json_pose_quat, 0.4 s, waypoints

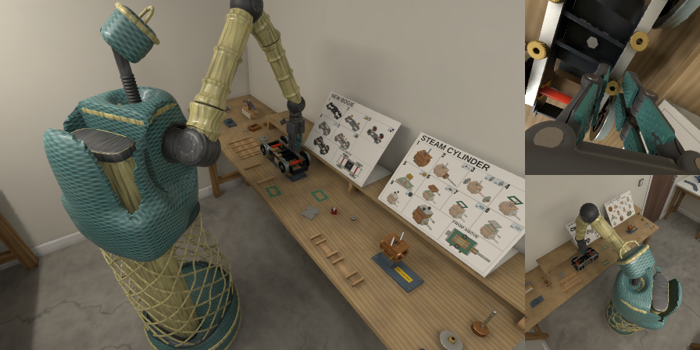R 606 -393 118, 0 -1 -100, 92 -40 1, 19. Base. Camera -593 -818 883, 71 37 -60, 44 -90 -4
{"arm": {"position": [0.606, -0.393, 0.118], "rotation": [0.005, 0.837, 0.547, -0.002], "gripper": 0.019}, "base": [0.000, 0.000, 0.000]}

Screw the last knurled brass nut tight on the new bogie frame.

{"arm": {"position": [0.606, -0.393, 0.127], "rotation": [0.002, 0.632, 0.775, -0.004], "gripper": 0.030}}
